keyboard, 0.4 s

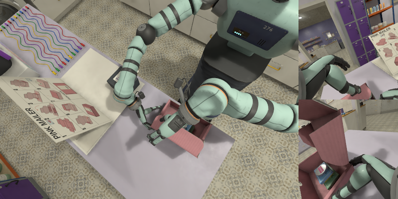R -20 679 144, 85 53 5, -17 36 -92, 81, tips 13 -11 103, 17 89 104, 3 89 105. L -19 486 69, -46 89 8, 55 21 81, 56, tips 13 -5 105, 18 -73 105, 4 -74 105. Base. Camera 1591, -8 94 33, 100 9 0

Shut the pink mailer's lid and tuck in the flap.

R> a1 w1 L> a1 f1
